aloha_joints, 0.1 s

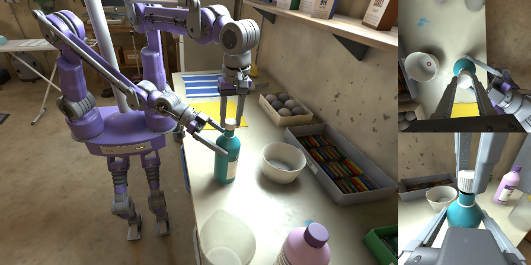R joints -57 19 123 -13 20 6, 349 401 155, 52 75 -41, 82 -57 0, 78. L joints 33 0 81 4 83 146, 349 400 242, 0 0 -100, -2 -100 0, 35. Torso joints 285. Camera 842 224 596, -79 13 -61, 16 99 0
[0.568, 0.004, 1.413, 0.076, 1.451, 2.549, 0.43, -0.996, 0.328, 2.152, -0.220, 0.348, 0.113, 0.97, 0.285]

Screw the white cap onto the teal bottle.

[0.567, 0.004, 1.429, 0.076, 1.451, 2.550, 0.25, -0.996, 0.329, 2.152, -0.219, 0.348, 0.113, 0.85, 0.285]
